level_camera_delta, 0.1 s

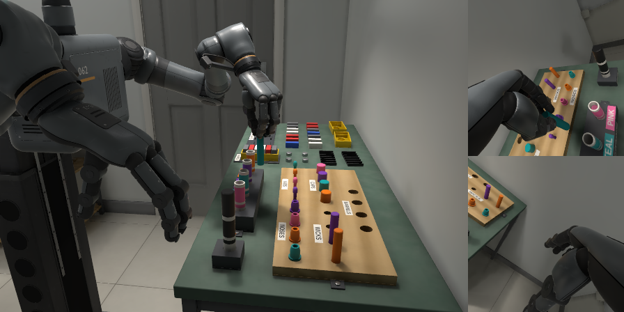R -123 199 363, 0 100 0, 99 0 -17, 96, tips 17 -13 122, 29 106 123, 6 107 125, -18 107 121. L 52 225 778, 1 100 -2, -58 2 81, 6, tips 17 -34 123, 24 -56 125, 6 -57 124, -13 -42 57. Base. Camera 412, -1 34 94, 100 3 0

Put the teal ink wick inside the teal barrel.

R500500500500500500500 L468503511500500501494t502482494i499510496m500509496r500501501 B500500500
